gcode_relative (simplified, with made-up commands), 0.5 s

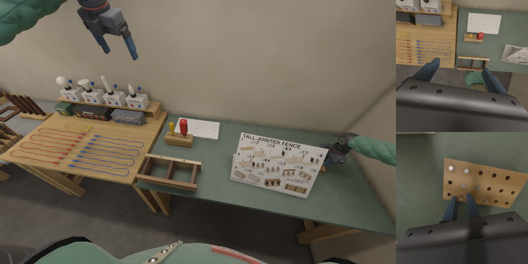R 676 -744 54, 0 0 -100, 100 2 0, 22. L 659 299 673, 26 0 -97, -26 -96 -7, 100. Base. Camera 143 2 859, 67 5 -74, 7 -100 0

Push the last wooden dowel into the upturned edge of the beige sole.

T1 G91 G1 X-1.1 Y0.5 Z-5.0 A0.0 B0.0 C0.0 S0.0
